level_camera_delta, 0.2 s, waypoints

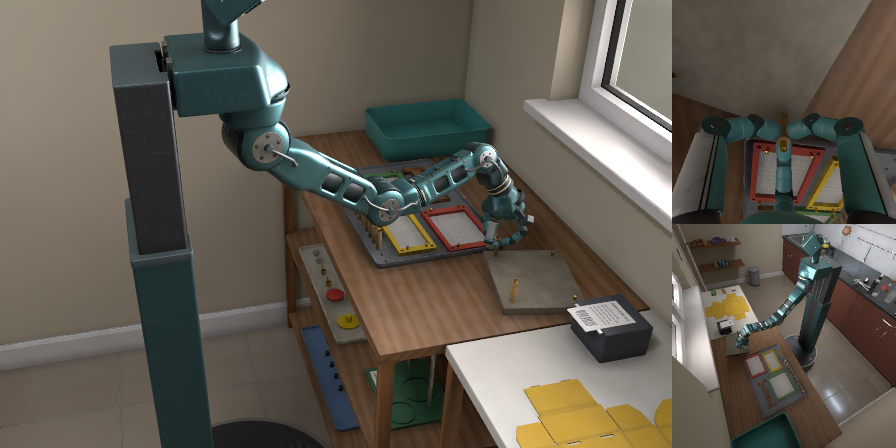R 388 1002 1553, -3 100 0, -100 -3 7, 8, tips 0 -13 136, 11 6 136, -11 6 136. Base. Camera 1056, 0 52 85, 100 0 0

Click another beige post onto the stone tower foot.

R499514501500500500499t500518486i476486475m524486475 B500500500
